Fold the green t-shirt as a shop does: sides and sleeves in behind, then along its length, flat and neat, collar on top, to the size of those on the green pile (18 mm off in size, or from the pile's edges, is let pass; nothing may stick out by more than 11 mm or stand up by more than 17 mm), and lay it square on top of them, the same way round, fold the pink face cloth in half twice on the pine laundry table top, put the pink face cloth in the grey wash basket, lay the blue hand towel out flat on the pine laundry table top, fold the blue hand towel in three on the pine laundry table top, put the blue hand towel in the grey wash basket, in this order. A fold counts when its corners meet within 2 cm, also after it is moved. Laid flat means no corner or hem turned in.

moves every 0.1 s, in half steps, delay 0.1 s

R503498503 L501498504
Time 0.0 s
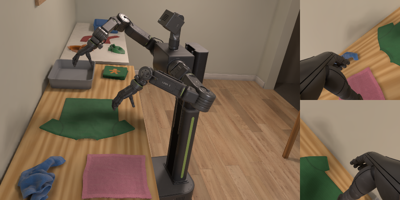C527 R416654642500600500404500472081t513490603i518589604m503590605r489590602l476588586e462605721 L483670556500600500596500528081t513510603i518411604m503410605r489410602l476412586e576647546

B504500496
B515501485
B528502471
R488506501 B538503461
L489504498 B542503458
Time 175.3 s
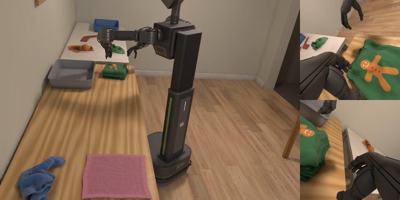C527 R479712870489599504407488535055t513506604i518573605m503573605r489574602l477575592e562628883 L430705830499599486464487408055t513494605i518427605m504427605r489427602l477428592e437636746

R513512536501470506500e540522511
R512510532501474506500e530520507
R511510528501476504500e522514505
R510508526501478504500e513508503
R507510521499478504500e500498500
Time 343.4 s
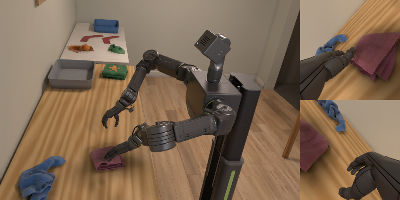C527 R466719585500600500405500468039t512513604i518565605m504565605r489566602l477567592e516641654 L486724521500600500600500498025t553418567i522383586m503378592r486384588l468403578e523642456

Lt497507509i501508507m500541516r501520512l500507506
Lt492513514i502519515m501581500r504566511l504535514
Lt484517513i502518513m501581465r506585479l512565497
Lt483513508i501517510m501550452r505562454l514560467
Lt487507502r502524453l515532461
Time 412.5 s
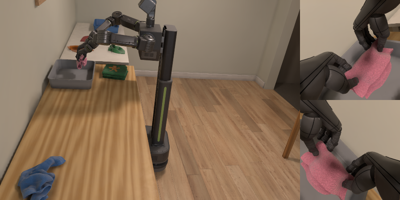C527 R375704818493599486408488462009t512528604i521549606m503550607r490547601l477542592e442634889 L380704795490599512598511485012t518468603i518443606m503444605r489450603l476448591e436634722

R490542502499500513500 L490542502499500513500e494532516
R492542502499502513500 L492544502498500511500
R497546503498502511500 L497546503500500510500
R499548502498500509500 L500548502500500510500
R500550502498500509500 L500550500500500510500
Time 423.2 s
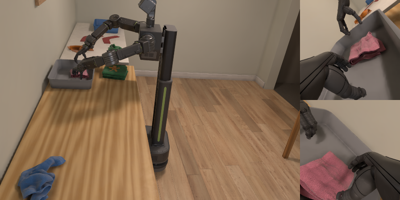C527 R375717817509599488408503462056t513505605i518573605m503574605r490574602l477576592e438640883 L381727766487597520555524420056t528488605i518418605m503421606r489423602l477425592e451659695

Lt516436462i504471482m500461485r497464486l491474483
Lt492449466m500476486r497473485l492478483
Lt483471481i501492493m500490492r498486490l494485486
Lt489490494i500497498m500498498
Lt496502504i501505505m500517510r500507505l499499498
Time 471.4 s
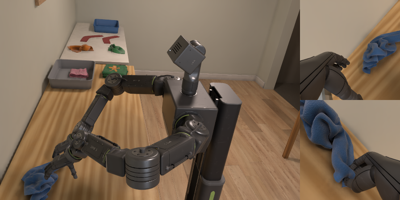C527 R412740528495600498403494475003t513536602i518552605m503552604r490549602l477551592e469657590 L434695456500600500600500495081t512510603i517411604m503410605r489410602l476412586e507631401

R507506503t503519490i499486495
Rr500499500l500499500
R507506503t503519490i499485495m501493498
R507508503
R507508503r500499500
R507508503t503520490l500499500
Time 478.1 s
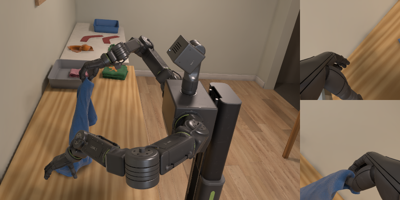C527 R440635544467594490410466473001t512537602i516551605m502551605r490545602l477546592e501614625 L434695456500600500600500495081t512510603i517411604m503410605r489410602l476412586e507630401

hold
hold
hold
hold
hold
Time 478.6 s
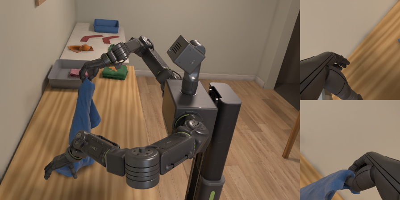C527 R440635544467594490410466473001t512537602i516551605m502551605r490545602l477546592e501614625 L434695456500600500600500495081t513510603i517411604m503410605r489410602l476412586e507630401

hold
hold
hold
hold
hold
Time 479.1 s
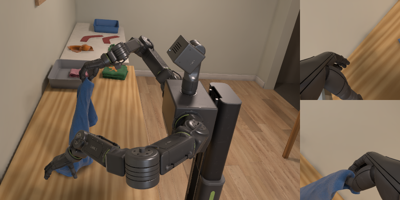C527 R440635544467594490410466473001t512537602i516551605m502551605r490545602l477546592e501614625 L434695456500600500600500495081t512510603i517411604m503410605r489410602l476412586e507630401

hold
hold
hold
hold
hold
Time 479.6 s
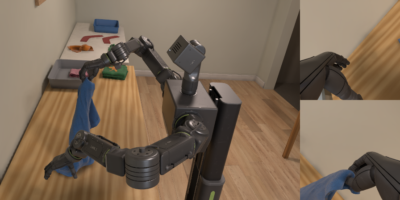C527 R440635544467594490410466473001t512537602i516551605m502551605r490545602l477546592e501614625 L434695456500600500600500495081t512510603i517411604m503410605r489410602l476412586e507630401

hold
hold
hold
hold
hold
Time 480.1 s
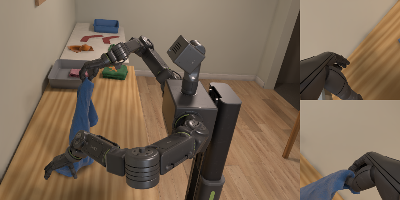C527 R440635544467594490410466473001t512537602i516551605m502551605r490545602l477546592e501614625 L434695456500600500600500495081t512510603i517411604m503410605r489410602l476412586e507630401

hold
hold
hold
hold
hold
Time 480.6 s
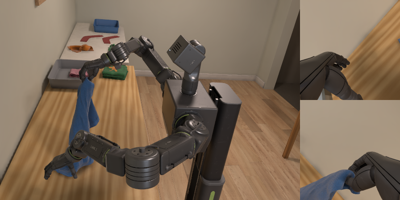C527 R440635544467594490410466473001t512537602i516551605m502551605r490545602l477546592e501614625 L434695456500600500600500495081t512510603i517411604m503410605r489410602l476412586e507630401

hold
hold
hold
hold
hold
R504498499
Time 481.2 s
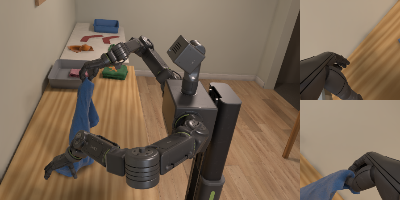C527 R440635544467594490410466473001t512537602i516551605m502551605r490545602l477546592e501614625 L434695456500600500600500495081t512510603i517411604m503410605r489410602l476412586e507630401

hold
hold
hold
hold
hold
hold
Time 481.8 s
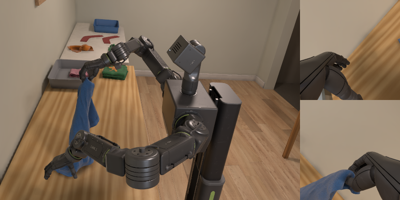C527 R440635544467594490410466473001t512537602i516551605m502551605r490545602l477546592e501614625 L434695456500600500600500495081t512510603i517411604m503410605r489410602l476412586e507630401

hold
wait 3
R500500498e501492496 B499499500
R499500496 B498498500
R499498494 B497497500
R497498495 B497497500
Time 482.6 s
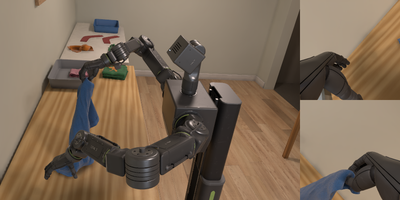C527 R440635543467594490410466473001t512537602i516551605m502551605r490545602l477546592e502613625 L434695457501600500600500495081t512510603i517411604m503410605r489410602l476412586e507630401

R494498493 B496496500
R491498490 B495495500
R491498488 B494495500
R490498486 B494494501
R490498484 B493493501
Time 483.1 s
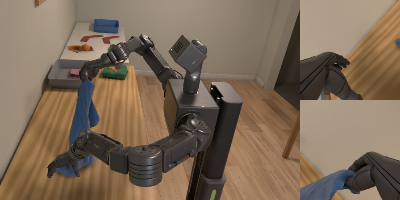C527 R440635544467594490410466473001t512537602i516551605m502551605r490545602l477546592e502612626 L436695459500600500600500495081t513510603i517411604m503410605r489410602l476412586e509630404

R485498481 B492492500
R483498481 B491492500
R485498479 B491491500
R484498477 B491491500
R482498477 B490490500
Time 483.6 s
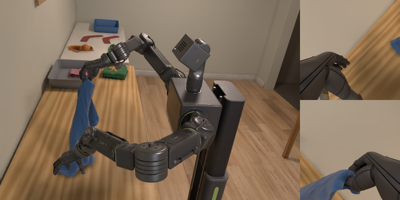C527 R440635544467594490410466473001t512537602i516551605m502551605r490545602l477546592e502610626 L441695464500600500600500495081t512510603i517411604m503410605r489410602l476412586e513630408

R480498476 B489490501
R480498476 B489489501
R479498474 B489489500
R477500473 B489489500
R477500473 B488488501
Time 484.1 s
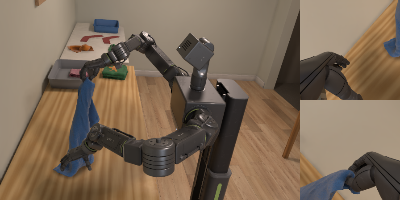C527 R440635544467594490410466473001t512537602i516551605m502551605r490545602l477546592e502608627 L446695470500600500600500495081t513510603i517411604m503410605r489410602l476412586e519630414

R477498473500502502500 B488488501
R479498472 B488488500
R477498473 B488488500
R475498471 B488488501
R475498473498500500500 B488488501
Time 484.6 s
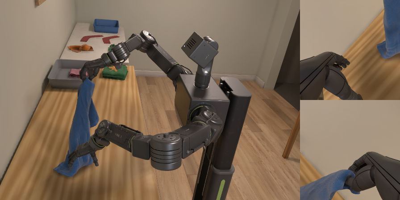C527 R440635545467594491410466473001t512537602i516551605m502551605r490545602l477546592e503607626 L452695477500600500600500495081t513510603i517411604m503410605r489410602l476412586e525630421

R477498473 B488488500
R477498473 B488488500
R479498472 B488489500
R479498472 B488489500
R479498474 B489489501
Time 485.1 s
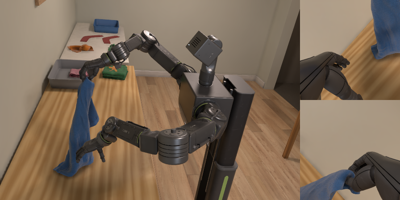C527 R440635545467594490410466473001t512537602i516551605m502551605r490545602l477546592e505606626 L458695484500600500600500495081t513510603i517411604m503410605r489410602l476412586e531630428

R480498476e488494466 B489489501
R478498476 B489490500
R480498478 B490490500
R484498477 B491491500
R483498479 B491491501
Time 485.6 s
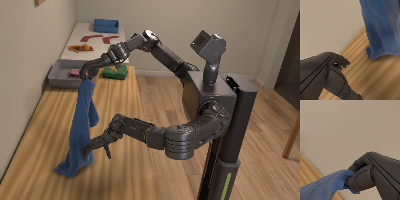C527 R440635545467594490410466473001t512537602i516551605m502551605r490545602l477546592e507606625 L463695490500600500600500495081t512510603i517411604m503410605r489410602l476412586e536630434

R483498481 B492492501
R486498483500502502500 B492493500
R488498484 B493493500
R490498486 B494494500
R491498490 B495495500
